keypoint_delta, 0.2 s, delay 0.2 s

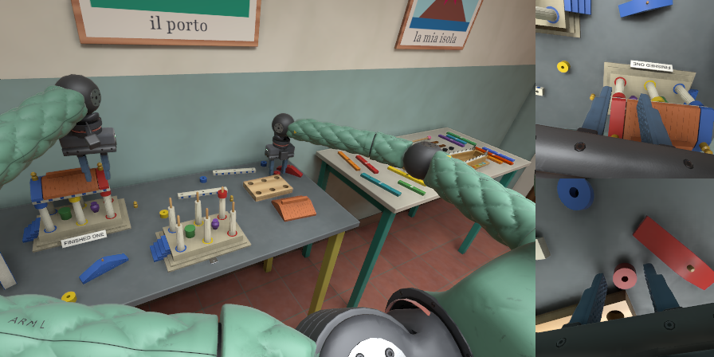R 100 632 1073, 0 100 0, 92 0 38, 46. L -399 440 653, 0 100 0, -92 0 -38, 32. Camera 651, 5 53 85, 100 -9 0

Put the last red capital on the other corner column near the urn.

R501504500536501515463500485 L500500500
